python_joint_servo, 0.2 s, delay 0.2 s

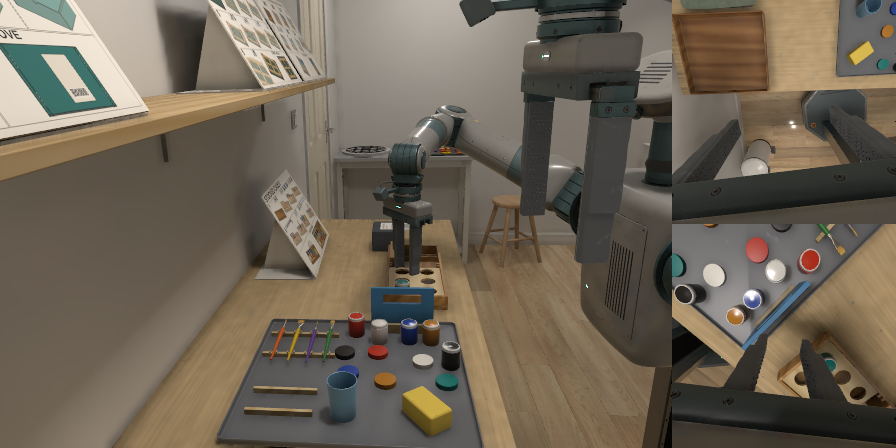R joints 123 56 -113 128 -73 83 37, 459 -279 161, 0 -1 -100, 52 -86 0, 47. L joints 164 55 -122 100 134 -115 42, 395 395 476, 0 0 -100, 0 -100 0, 128. Torso joints 605. Base. Camera 594 861 627, 3 -95 -30, -100 -2 -4
right.servo_j([2.144, 0.971, -1.975, 2.239, -1.277, 1.448, 0.640])
right.gripper.move(0.047)
left.servo_j([2.870, 0.967, -2.136, 1.738, 2.336, -2.013, 0.740])
left.gripper.move(0.128)
torso.move(0.605)
base.move(0.000, 0.000, 0.000)

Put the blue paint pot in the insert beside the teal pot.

right.servo_j([2.114, 0.766, -2.013, 2.247, -1.292, 1.297, 1.378])
right.gripper.move(0.044)
left.servo_j([2.870, 0.966, -2.135, 1.737, 2.338, -2.013, 0.741])
